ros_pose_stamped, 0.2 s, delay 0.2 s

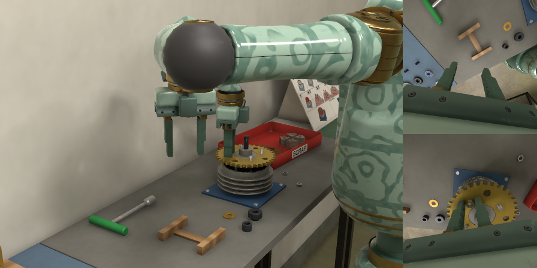R 418 35 953, 0 0 -100, 35 -94 0, 21. L 360 305 1052, 0 1 -100, -71 -70 0, 49. Base. Camera -196 1081 1402, 53 -79 -32, -83 -56 0
right_pose: {position: {x: 0.4182, y: 0.0346, z: 0.9530}, orientation: {x: 0.984, y: 0.177, z: -0.001, w: 0.000}}
right_gripper: {position: 0.0213}
left_pose: {position: {x: 0.3596, y: 0.3053, z: 1.0516}, orientation: {x: -0.923, y: 0.384, z: 0.002, w: 0.002}}
left_gripper: {position: 0.0493}
base: {forward: 0.0000, left: 0.0000, turn_left: 0.000}

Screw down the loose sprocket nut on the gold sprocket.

right_pose: {position: {x: 0.4178, y: 0.0341, z: 0.9527}, orientation: {x: 0.816, y: 0.579, z: 0.002, w: -0.002}}
left_pose: {position: {x: 0.3595, y: 0.3052, z: 1.0516}, orientation: {x: -0.923, y: 0.384, z: 0.002, w: 0.002}}
